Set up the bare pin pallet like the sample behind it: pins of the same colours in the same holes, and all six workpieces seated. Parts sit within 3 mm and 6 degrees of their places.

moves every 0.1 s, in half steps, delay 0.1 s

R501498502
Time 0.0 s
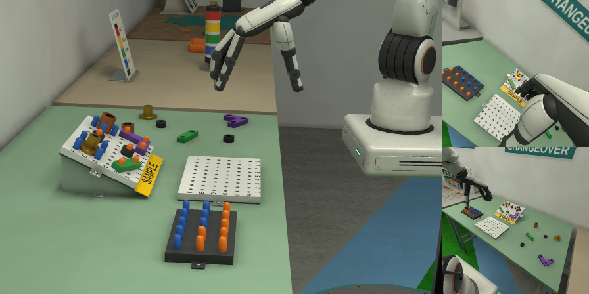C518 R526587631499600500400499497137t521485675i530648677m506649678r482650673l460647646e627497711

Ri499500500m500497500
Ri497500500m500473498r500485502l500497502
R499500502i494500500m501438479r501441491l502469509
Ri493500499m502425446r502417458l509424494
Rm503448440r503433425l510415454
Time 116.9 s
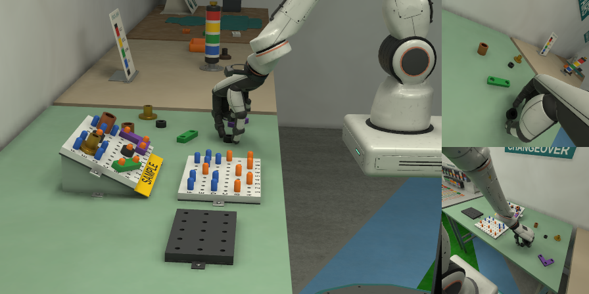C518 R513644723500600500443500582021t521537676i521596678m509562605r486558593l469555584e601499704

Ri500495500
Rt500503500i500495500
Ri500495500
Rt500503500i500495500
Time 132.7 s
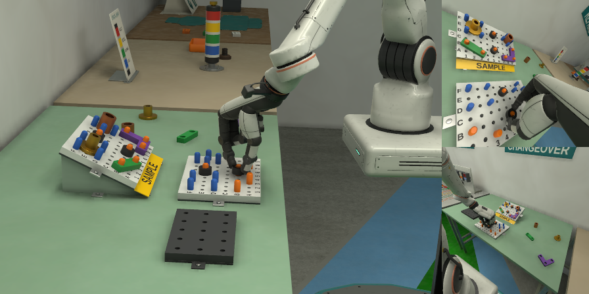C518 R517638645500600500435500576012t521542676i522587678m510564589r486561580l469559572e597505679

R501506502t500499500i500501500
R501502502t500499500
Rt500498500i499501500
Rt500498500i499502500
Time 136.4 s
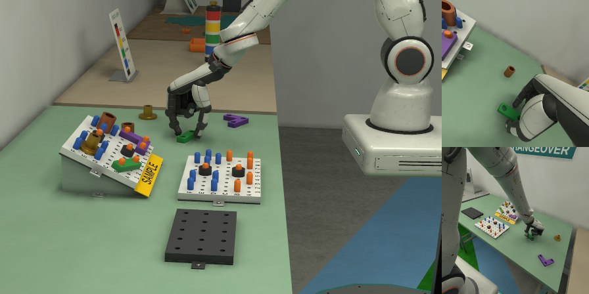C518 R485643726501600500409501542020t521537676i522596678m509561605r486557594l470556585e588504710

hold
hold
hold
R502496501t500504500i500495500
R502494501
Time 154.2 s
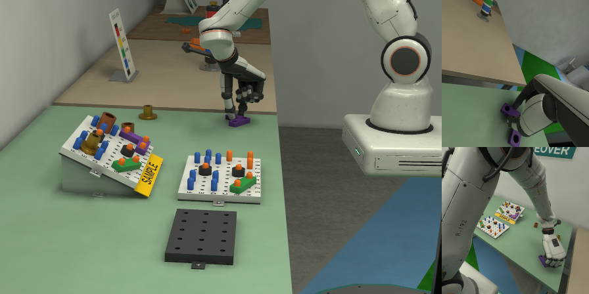C518 R519644774502600502560498580006t521548676i522588678m509562599r486557588l470557580e576511721

R502496499m500500496r500501496l500501497
R502480499500498500500m500500496r500501496l500501497
R502458492500494500500
R501440467500490500500m500500496r499501496l500501497
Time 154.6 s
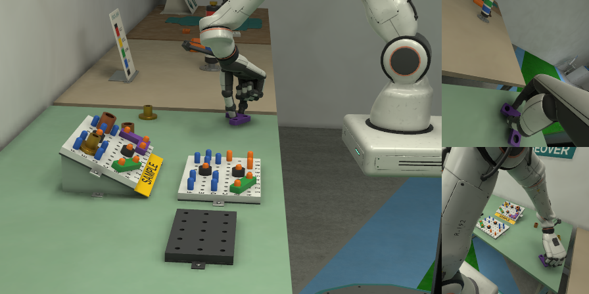C518 R519640774502600502558498581006t521548676i522588678m510562594r486558583l470558575e579509720

R500434435500486500500
R500450408500484500500m500501497r499502498l500501498
R502472394498484499500
R502488388498484499500m500502498r500502499
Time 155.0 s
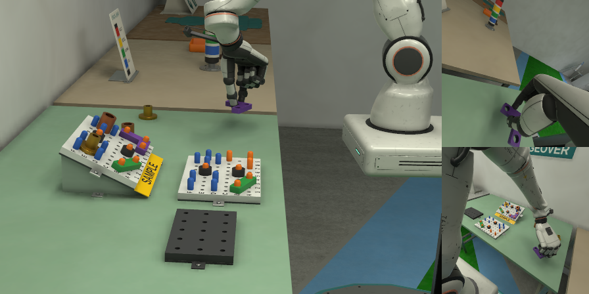C518 R519630759501600502550497587007t521548676i522588678m510562590r486559580l469559573e587504713

R502494386498484499500
R501496384498482499500
R501496385496484499500
R500496387496484501500
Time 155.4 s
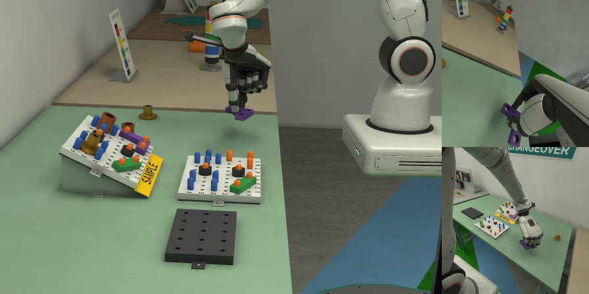C518 R519628734501600503539497592008t521548676i522588678m510564589r486561580l469559573e592502705

R501496385496484501500
R501496384496484499500
R501496385496484499500
R501498385496482499500
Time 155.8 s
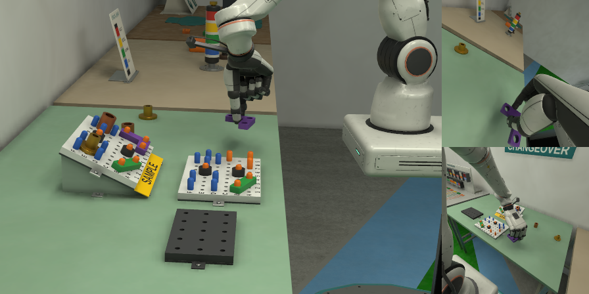C518 R519627710501600503528497596008t521548676i522588678m510564589r486561580l469559573e594502699

R502498388496482499500
R500496387496484501500t502529489i505471489
R501498390494484500500
R499506398494484500500
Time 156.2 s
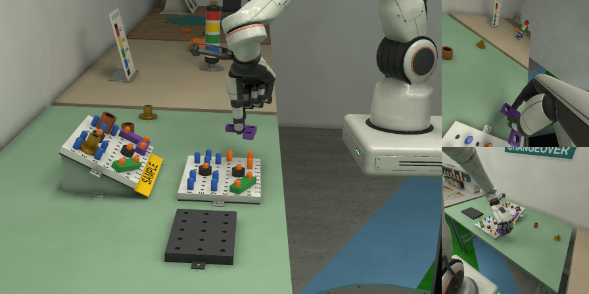C518 R518626685500600502515498599007t520548676i522588678m510564589r486561580l469559573e593503691

R501516413496484499500
R499526446498486499500
R500530473496490501500
R500520492
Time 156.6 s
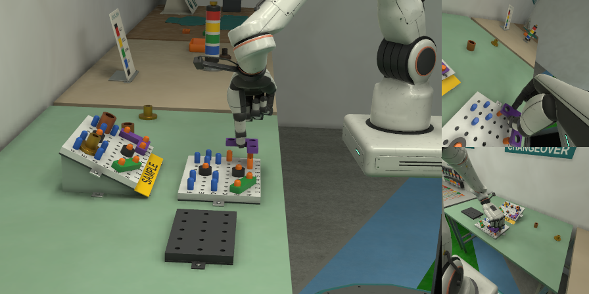C518 R518630669500600502505498600007t519548676i522588678m510564589r486561580l469559573e590506684

hold
hold
hold
hold
hold
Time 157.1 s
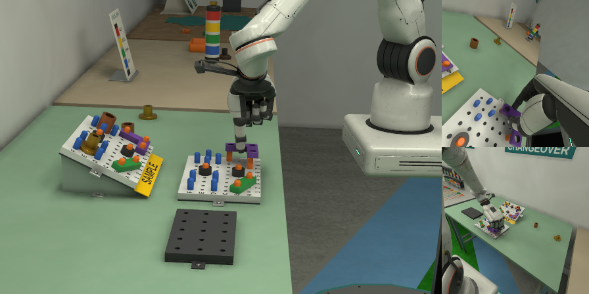C518 R518632668500600500504500600007t519548676i522588678m510564589r486561580l469559573e590506683

R501500504
hold
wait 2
R498498506500504500500
R496498507500508500500
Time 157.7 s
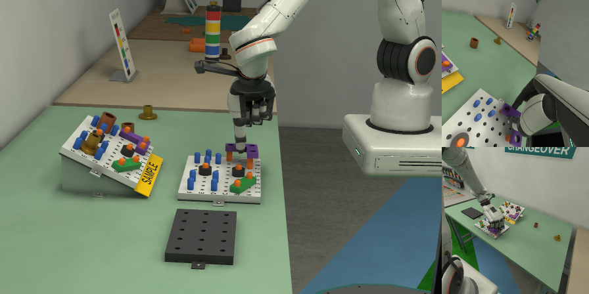C518 R518632669500600500504500600007t519548676i522588678m510564589r486561580l469559573e590506683

R496500505500508500500
hold
R501504502
R501508502
